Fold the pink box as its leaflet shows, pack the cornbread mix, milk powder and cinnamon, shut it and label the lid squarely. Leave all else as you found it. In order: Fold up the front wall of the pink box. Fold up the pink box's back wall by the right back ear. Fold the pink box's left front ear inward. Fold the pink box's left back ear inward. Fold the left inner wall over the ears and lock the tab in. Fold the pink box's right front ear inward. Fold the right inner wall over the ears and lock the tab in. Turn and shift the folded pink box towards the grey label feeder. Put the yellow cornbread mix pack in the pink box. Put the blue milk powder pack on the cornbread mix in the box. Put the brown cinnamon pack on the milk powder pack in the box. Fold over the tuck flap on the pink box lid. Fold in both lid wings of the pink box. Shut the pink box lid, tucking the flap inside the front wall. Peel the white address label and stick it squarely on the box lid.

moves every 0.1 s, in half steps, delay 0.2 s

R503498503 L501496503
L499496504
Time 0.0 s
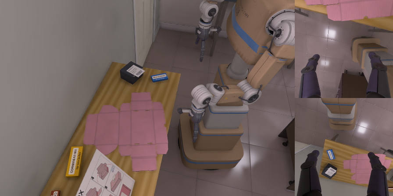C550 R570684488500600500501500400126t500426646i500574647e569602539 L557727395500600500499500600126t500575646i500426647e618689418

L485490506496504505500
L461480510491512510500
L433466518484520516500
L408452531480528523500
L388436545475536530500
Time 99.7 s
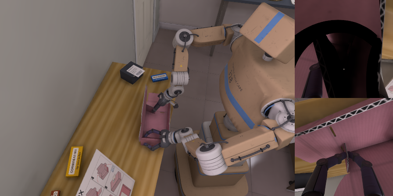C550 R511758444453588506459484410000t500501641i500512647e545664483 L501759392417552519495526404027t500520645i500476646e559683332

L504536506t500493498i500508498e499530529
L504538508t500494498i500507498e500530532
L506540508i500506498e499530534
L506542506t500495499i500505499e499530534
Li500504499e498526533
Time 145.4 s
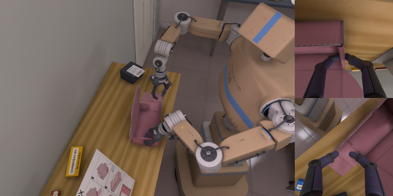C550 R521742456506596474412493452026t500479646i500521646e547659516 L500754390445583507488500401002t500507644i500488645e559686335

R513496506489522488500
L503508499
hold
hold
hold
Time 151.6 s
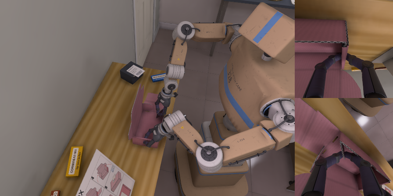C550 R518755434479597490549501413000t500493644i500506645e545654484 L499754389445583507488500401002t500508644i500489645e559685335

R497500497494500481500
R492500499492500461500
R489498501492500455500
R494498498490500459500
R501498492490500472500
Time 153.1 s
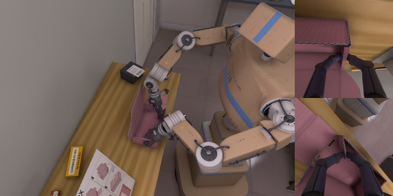C550 R517755433522596483550474417000t500494644i500507645e547663474 L499754389445583506488499401002t500509645i500490645e559685335

R482496503498488499500
R484494503497488501500
R492494499 L508502509
L508502509
hold
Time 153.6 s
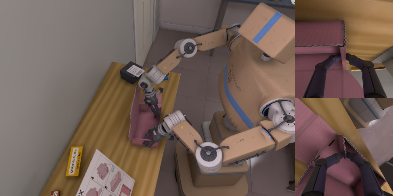C550 R513755435524596485558474423000t500494644i500507645e549666469 L499754389445583506488499401002t500509645i500490645e559685335

R503496497
R503496499500506500500t500521488i500467478
R500496500504526506500t500508496i500488494
R499496504511546512500t500499500i500501500
R499494508514554515500t500497500i500503500
R498492512514552515500t500496500i500505500
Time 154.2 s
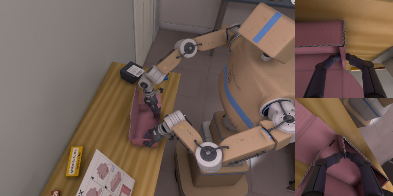C550 R512755435519597486549478415000t500493645i500507646e548664472 L499754389445583506489499401002t500509645i500490645e559685335

R498490518513544517500t500485500i500516500
R499486523510536520500t500482500i500516500e492476535
R500482525506532525500t500482500i500512500
R501474528503532528500t500494501
R511460529494530536500t500501501i500501501
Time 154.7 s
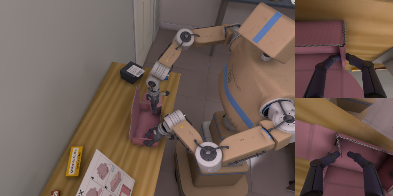C550 R510753439497600494512494401029t500476645i500522646e545658483 L500754389445583506488500401002t500509644i500490645e559685335

R520446534486530544500t500505501
R527452553473524537500
R529464573461516527500 L504502501501500498500
R531478590454508517500e552522692 L504502499504500499500
R534488600448504510500e594548712 L503502497507500498500
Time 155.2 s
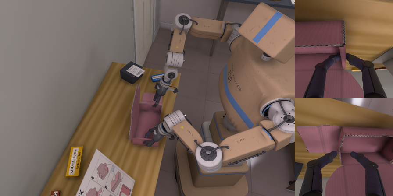C550 R513742450462591485490480403032t500475646i500524647e547653513 L500754390445583507488500401002t500509644i500490645e559685335

R535488604446502510500e641564709 L504502495509500499500
R533490604446502510500 L502500494511500499500
R531494599448502510500 L503500492511500497500
R531506590452500511500 L501500490511500497500
R532538561461500510500 L501500490511500499500
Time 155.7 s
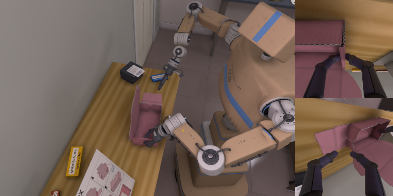C550 R521739476452571448489437423032t500476646i500524647e583667560 L500754389446583513488507401002t500508644i500489645e561686330

R532564532475500506500 L501500490511500499500t500472482i500543468
R522548511486500504500 L501500492511500499500
R511518504 L503500492511500499500
hold
R503498499
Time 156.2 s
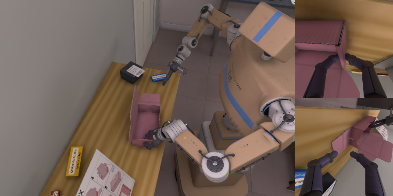C550 R528748487448552433493419442032t500476646i500524647e594673564 L500754388447582520488517402002t500508644i500489646e564687324

hold
hold
hold
hold
R503496497
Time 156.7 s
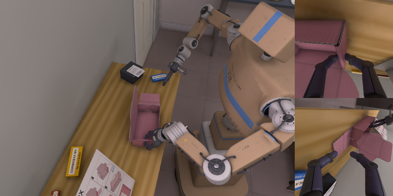C550 R528748487448552432493419442032t500476646i500524647e594673564 L500754387447582522488518402002t500508644i500489646e564687324

Lt500473484i500544467
R501498496
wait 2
R503496499
L501500496504500499500
L502500494511500497500i500544466
L503500491515500499500
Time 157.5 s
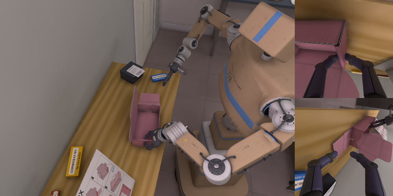C550 R528748487448552432493419442032t500476646i500524647e594673564 L500754387447582522488518402002t500508644i500489646e564687324

L501502490515500499500
L503500492511500499500
hold
L503500499503500499500
hold
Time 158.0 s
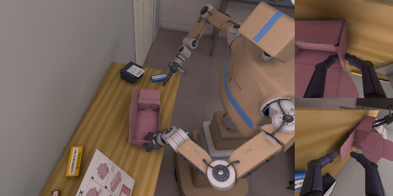C550 R528748487448552432493419442032t500476646i500524647e594673564 L500754386448580530488529405002t500508644i500489646e567689319

hold
R480520485498496499500
R457542471497494501500
R457536465497494501500 Li500544465
R471520467
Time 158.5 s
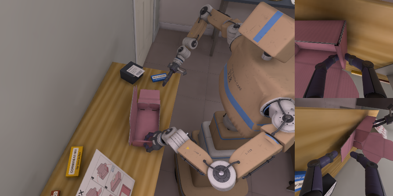C550 R525751485449552431494418443032t500476646i500524647e587676560 L500754386448580531489529405002t500508644i500489646e567689319

R481510468
R482506471
R489502482
hold
Lt500474485
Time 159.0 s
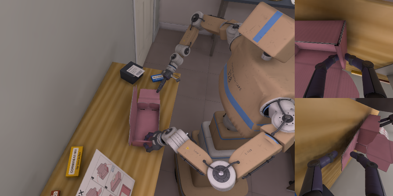C550 R517757477451551429496418444032t500476646i500524647e579681555 L500754386448580531489529405002t500508644i500489646e567689319

hold
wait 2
Rt500505500i500494500
Li500545464
Rt500505500i500494500
Rt500505500i500494500
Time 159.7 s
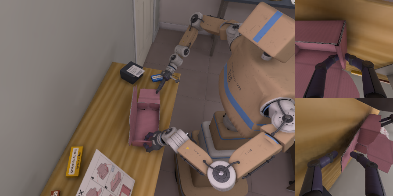C550 R517757477450551430496418443027t500478646i500522647e579681555 L500754386448580531489529405002t500508644i500489646e567689319

Rt500505500i500494500
Rt500505500i500494500
Rt500505500i500494500
Rt500505500i500494500
Rt500505500i500494500
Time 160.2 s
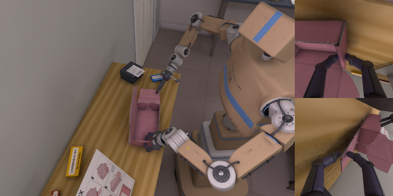C550 R517757477450551430496418443011t500485646i500514647e579681555 L500754386448580531489529405002t500508644i500489646e567689319

Rt500505500i500493500
Rt500501500i500498499
Rt500505497i500491495
Rt500510494i500484491
Rt500514493i500480489
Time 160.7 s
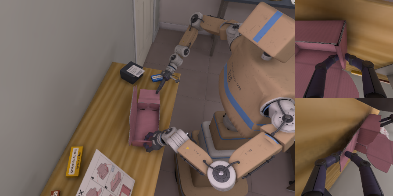C550 R517757477450551430496418443003t500489647i500509648e579681555 L500754386448580531489529405002t500508644i500489646e567689319

Rt500512494i500481490
hold
Rt500511495 L501500496
hold
Lt500475486i500545463
R504496499 L503500499496500501500
R505492497504500499500 L503500503489500503500
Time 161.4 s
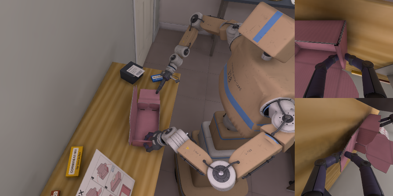C550 R517757477450551430496417444000t500492645i500508646e579681555 L500754386448580531488529405002t500508644i500489646e567689319

R507490498507498498500 L502502507482500503500
R508490496508498496500 L503502509480500502500
R506490496508498496500 L505504510478500501500
R506488494505498497500 L505506510481500500500
R506488494505498497500 L505506510481500500500
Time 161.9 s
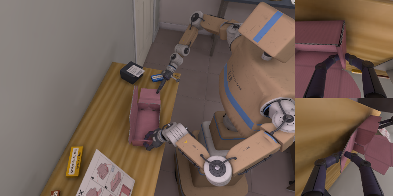C550 R518756476452555431495420440000t500492645i500507646e579678556 L500754388446582520488516402002t500508644i500489645e563687326

R506488494506498496500 L505508510478500501500
R503480486512498496500 L505508510483500501500
R499462472521496492500
R497450459530494491500e448446472
R497448453535494490500e433442455 Lt500472484i500543465
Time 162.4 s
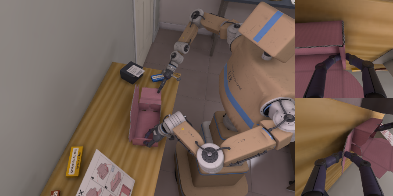C550 R519752474456562436493426433000t500492645i500507646e577674555 L500754390445583506488500401002t500509645i500490645e559686335

R496450448537494489500e421438432
R495454446537494489500e414430410
R492460442537496489500
R493470439535498490500
R492478434531498489500
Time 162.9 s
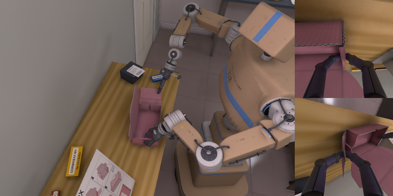C550 R518741462465583457491451413000t500493644i500507646e557656536 L500754390445583506488500401002t500509645i500490645e559686335

R493482432529498489500
R497486446524498491500
R499494470
hold
hold
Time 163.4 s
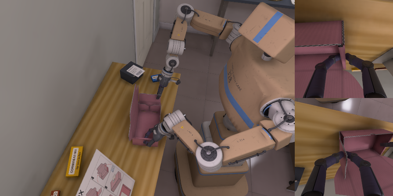C550 R516736448474594479490476404000t500493644i500507646e547647510 L500754390445583507488500401002t500509645i500490645e559686336

hold
R503498499t500508497i500481490
Rt500504499i500490496
Rt500501500i500499500
Rt500498500i500502500
Rt500496500i500504500
Rt500488500i500511499
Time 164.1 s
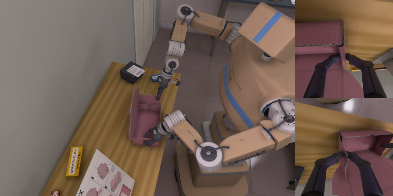C550 R516736448474594479490476404000t500493644i500509647e547647510 L500754390445583506488500401002t500509645i500490645e559686335

Rt500475501i500521499
Rt500473501i500517500
Rt500477500
Rt500486499
Rt500494499
